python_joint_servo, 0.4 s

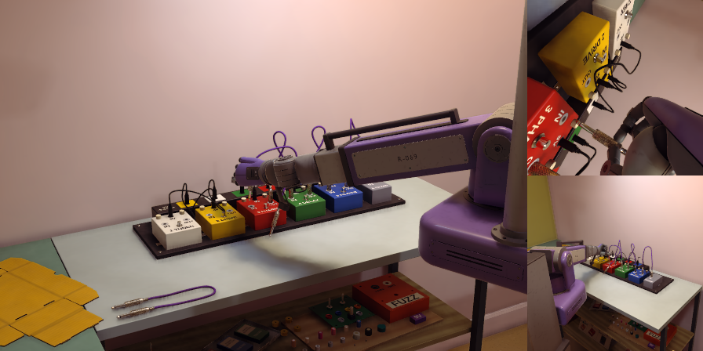R joints -9 73 54 -89 -23 19, 751 -3 139, 55 -76 -35, 80 59 -1, 0, tips 19 37 104, 19 58 103, 7 32 69, -8 29 64, -17 31 56. Torso joints 704. Base. Camera -451 1340 797, 61 -71 -34, -76 -65 -2
arm.servo_j([-0.153, 1.266, 0.054, -1.561, -0.395, 0.326])
arm.gripper.move(0.000)
arm.move_thumb(0.019, 0.037, 0.104)
arm.move_index(0.019, 0.058, 0.103)
arm.move_middle(0.007, 0.032, 0.069)
arm.move_ring(-0.008, 0.029, 0.064)
arm.move_little(-0.017, 0.031, 0.056)
torso.move(0.704)
base.move(0.000, 0.000, 0.000)

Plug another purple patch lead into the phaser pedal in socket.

arm.servo_j([-0.143, 1.270, 0.060, -1.379, -0.373, 0.096])
arm.move_thumb(0.019, 0.045, 0.098)
arm.move_index(0.020, 0.050, 0.100)
arm.move_ring(-0.008, 0.029, 0.063)
arm.move_little(-0.016, 0.031, 0.057)
